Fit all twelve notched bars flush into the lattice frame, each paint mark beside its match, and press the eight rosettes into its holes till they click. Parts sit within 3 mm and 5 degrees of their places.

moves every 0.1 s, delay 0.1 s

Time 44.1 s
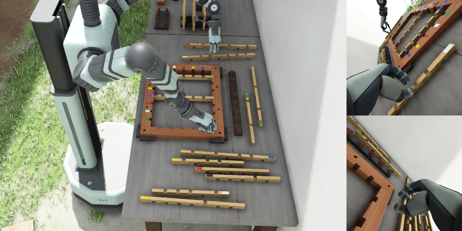C549 R530769460519598493591480464017t512524605i520554606m505554605r491534555e473664453 L545774598500600500492500600017t512475604i520446605m506446605r492466555e490686620

R490500443498538497500
R489501442498539498500
R490500442498539499500
R490500442498538499500
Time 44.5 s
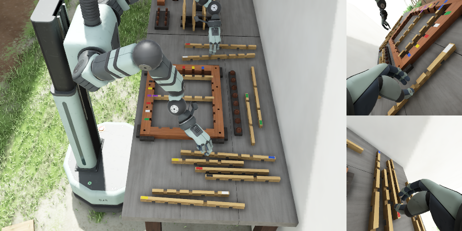C549 R527769439515597483564477426017t512524605i520554606m505554605r491534555e477666457 L545774598500600500492500600017t512475604i520446605m506446605r492466555e490686620

R490501443497538499500
R490501445497536499500e511523492
R491504453498532499500
R492507462499526499500
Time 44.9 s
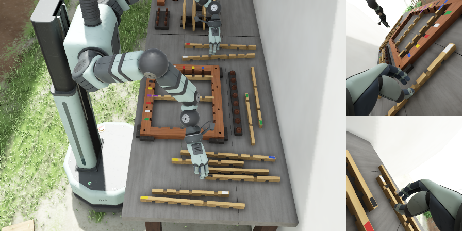C549 R523770415505596474518474405017t512524605i520554606m505554605r491534555e481673455 L545774598500600500492500600017t512475604i520446605m506446605r492466555e489686620

R495512476499516500500
R497514488499507500500
R499510497
R499503500
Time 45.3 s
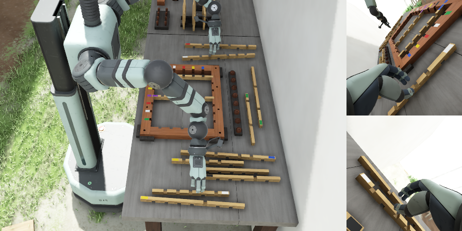C549 R521775406499596472498472404017t512524605i520554606m505554605r491534555e485682453 L545774598500600500492500600017t512475604i520446605m506446605r492466555e489686620

R499499501500500500500
R499499500
hold
hold
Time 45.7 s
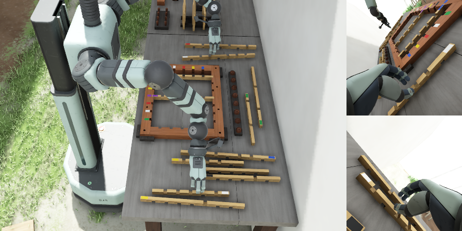C549 R521775406499596472498472404017t512524605i520554606m505554605r491534555e485683453 L545774598500600500492500600017t512475604i520446605m506446605r492466555e489686620

hold
hold
hold
R499499501
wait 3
L503505500499500500500
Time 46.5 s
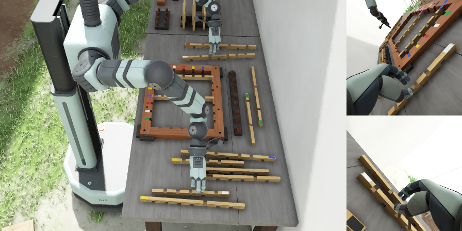C549 R521775406499596472498472404017t512524605i520554606m505554605r491534555e485683454 L545774598500600500492500600017t512475604i520446605m506446605r492466555e489686620

L508510499498501500500
L510515499
L509516498499501500500
L504514498
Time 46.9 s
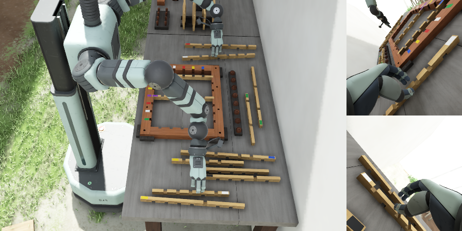C549 R522775406499596472498472404017t512524605i520554606m505554605r491534555e485683454 L549779597500600499493501600017t512475604i520446605m506446605r492466555e491692620

R498499500 L501510499
L499505500
hold
hold
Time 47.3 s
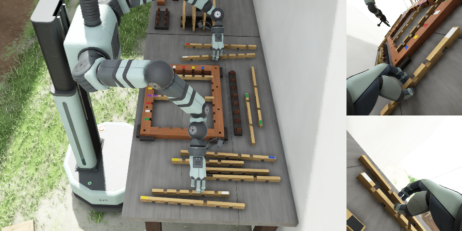C549 R521775406499596472498472404017t512524605i520554606m505554605r491534555e485683454 L550783597500600498493502600017t512475604i520446605m506446605r492466555e493698620

hold
Lt500498500i500502500m500503500
Lt500496500i500503500m500504500
Lm500504500
Lt500497500i500503500m500504500
Lt500498500i500503500
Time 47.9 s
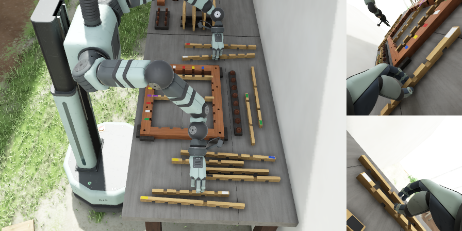C549 R521775406499596472498472404017t512524605i520554606m505554605r491534555e485683454 L550783597500600498493502600010t512472604i520449605m506449605r492466555e493698620

Lt501489497i499504499m499505498r500500499
Lt503476489i498510496m499511494r500500497
Lt505468483i498514494m499515492
Lt504472485i498513494m499514492
Lt503472486i498515494m498515492r500500498e498501506
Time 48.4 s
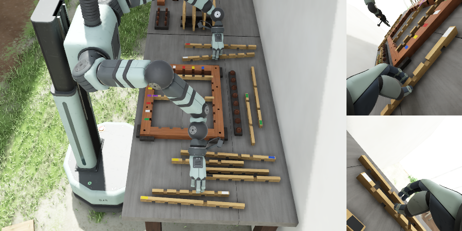C549 R521775406499596472498472404017t512524605i520554606m505554605r491534555e485683454 L550783597500600498493502600006t513469603i520450605m507450605r492466553e493698620

L499500500t503474486i497514494r500500498e496501510
Lt503475488i498513495m500514493r500500498e496502510
Lt503476489i498512495m503513494r500500498
Lt503477489m503512494r500500498e497504507
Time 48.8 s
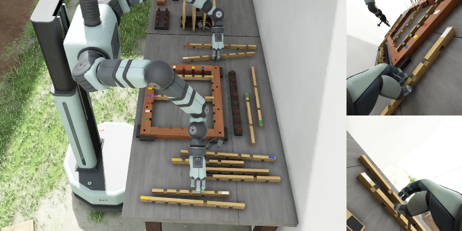C549 R521775406499596472498472404017t512524605i520554606m505554605r491534555e485683454 L550783597500600498493502600006t513469604i520450605m503451605r492466550e491697624

Lt502478490m501511494r500499498
L498498500t501479491i498511496m501511495r500499498e497505507
L498491500t500480491i498510496m501510495
L498482500t500481492r500499499
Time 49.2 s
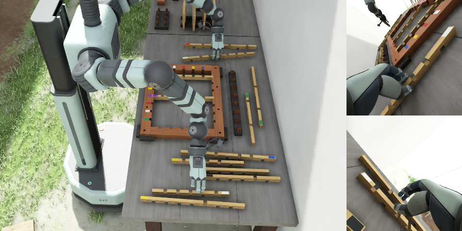C549 R521775406499596472498472404017t512524605i520554606m505554605r491534555e485683454 L549782597500600498494502600007t513469604i520450605m505451605r492465548e489697627

L499470499t500482493i498509497r500499499
L496463496500502501500m500510496
L487464484500511501500r500499499
L475472469500522502500
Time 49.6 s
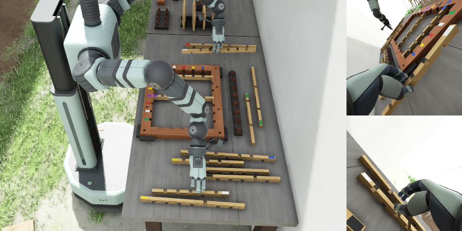C549 R521775406499596472498472404017t512524605i520554606m505554605r491534555e485683454 L549770596499600498496502600007t513470604i520450605m506451605r491464547e487691628

L467483458501529502500t500483493i499508497m499509496
L463493454501532503500t500484494m499508496
L462498453501534503500t500485494i499507498
L462498452501535503500
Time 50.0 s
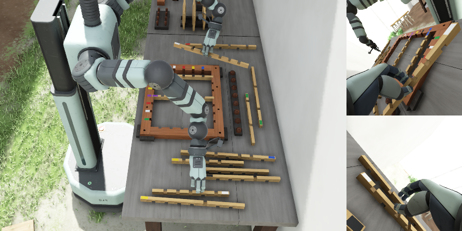C549 R521775406499596472498472404017t512524605i520554606m505554605r491534555e485683454 L535765578496600500538502593007t513470604i520450605m506450605r491464547e488681619

L461498452501534502500i499506498
L461498452502534502500
L461498452502534502500
L462498452502534502500t500486495m499508496
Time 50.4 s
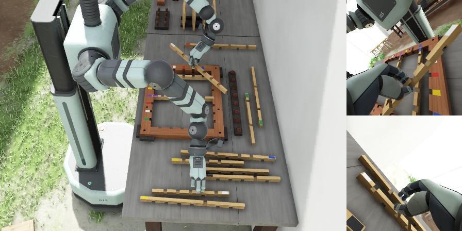C549 R521775406499596472498472404017t512524605i520554606m505554605r491534555e485683454 L520764558494600505578501563007t512470604i520450605m506450605r491464547e491675600

L462498454502533501500
L463498456502532501500
L467498461501528501500
L472498467501523501500t500485494
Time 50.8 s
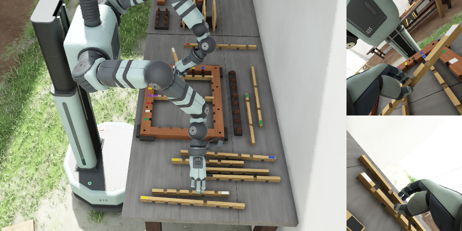C549 R521775406499596473498473404017t512524605i520554606m505554605r491534555e485683454 L503763537496599511599502515007t512470604i520451605m505450605r491464547e488672571

L480499477501517500500
L486499485501512500500
L493499492500506500500t501484493i498507497m499509495
L497499498t501483493m499510495
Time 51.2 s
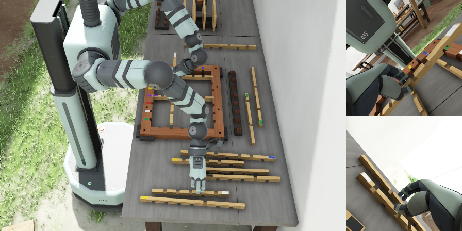C549 R521775406499596473498472404017t512524605i520554606m505554605r491534555e485683454 L497763529498599513600502497007t512470604i520451605m505450605r491464547e485672562

Lt501482493i498508497
Lt502478490i499510496m500512494
Lt502476489i499511495m500513493
hold
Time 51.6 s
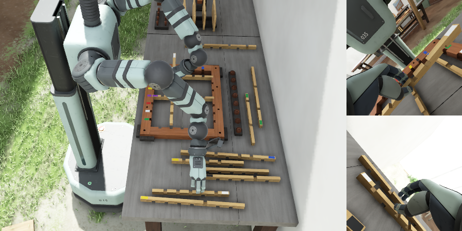C549 R521775406499596472498472404017t512524605i520554606m505554605r491534555e485683454 L497763529498599513600502497007t512470604i520451605m506451605r491464547e484672561

Li498511496
Lt503476490i498509497m496512494
Lt503477490i498508497
Lt503479491i498507497m497511494
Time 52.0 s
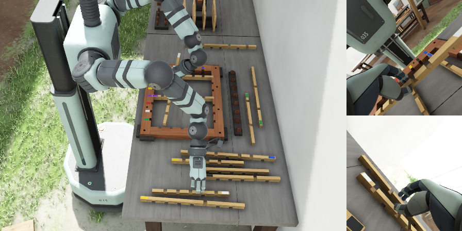C549 R521775406499596473498472404017t512524605i520554606m505554605r491534555e485683454 L497763529498599513600502497006t511470604i520452604m506450605r491464547e484672561

Lt503481492i499507497m500511495
L499500502t503482493
hold
L499499501500501500500m498510495
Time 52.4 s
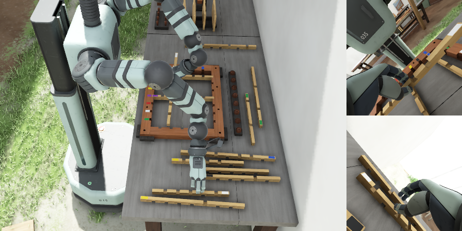C549 R521775406499596473498472404017t512524605i520554606m505554605r491534555e485683454 L497763529498599513600502497007t512470604i520451604m506450605r491464547e484672561

L499499501
Lt503483493i498506498
L499499501499499501500t503482493i498507498
L499500500497498503500t503480492i498508497m500511495
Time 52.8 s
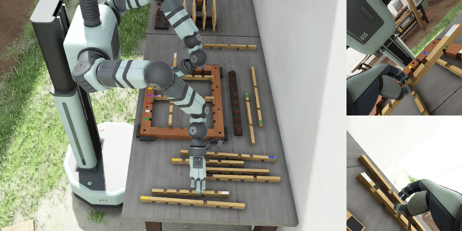C549 R521775406499596473498473404017t512524605i520554606m505554605r491534555e485683454 L497763529498599513600503496007t512470604i520451605m504451605r491464547e484673561

L500502500497498504500t503479491i499510496m500512494
L500504500
L499507500t502479491
L498511501500501499500m500511495
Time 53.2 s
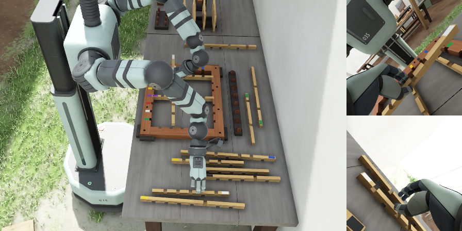C549 R521775406499596472498472404017t512524605i520554606m505554605r491534555e485683454 L498765529494599510600507498007t512470604i520451605m505451605r491464547e487675563

L498510501
L499506501500499500500
L500503501500498500500t502480492i498509497
L500501502499497500500
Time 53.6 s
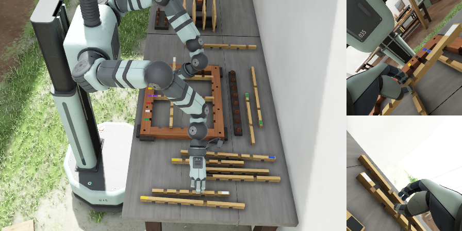C549 R521775406499596473498473404017t512524605i520554606m505554605r491534555e485683454 L497768528494599510600506498007t512470604i520451605m506451605r491464547e487677562

L499500502499497500500t502481493i498508498m498510495
L499500501500497500500t502482493
L499500501500497500500t502483493i499507497
L499500501500496500500t503484494i499506497m500509495
